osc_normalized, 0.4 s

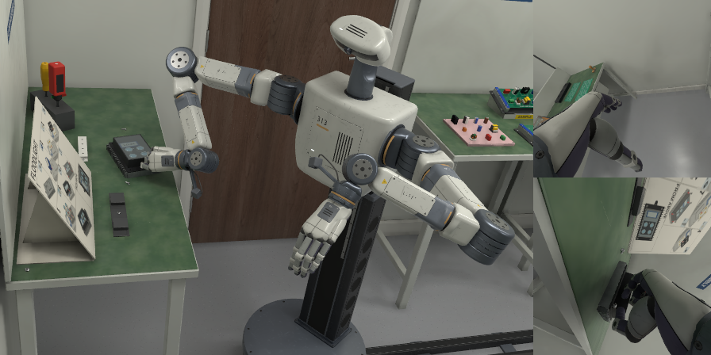R 301 -516 39, -46 -76 -46, 86 -51 0, 8, tips 17 31 106, 18 63 108, 7 44 74, -10 41 65, -22 39 57. L 524 218 245, 0 0 -100, -100 0 0, 96, tips 15 12 123, 21 -106 124, 4 -106 125, -13 -107 122, -28 -104 102. Base. Camera 1523 749 1130, -70 -48 -53, -63 76 14

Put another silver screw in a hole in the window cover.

[0.015, 0.015, 0.011, 0.000, 0.000, 0.000, 0.81, 0.000, 0.000, 0.000, 0.000, 0.000, 0.000, 0.000, 0.000, 0.000, 0.000, -0.007, 0.005, -0.005, -0.002, 0.006, 0.000, 0.000, 0.000, 0.000, 0.000, 0.000, -1.00, 0.000, 0.000, 0.000, 0.000, 0.000, 0.000, 0.000, 0.000, 0.000, 0.000, 0.000, 0.000, 0.000, 0.000, 0.000, 0.000, 0.000, 0.000]
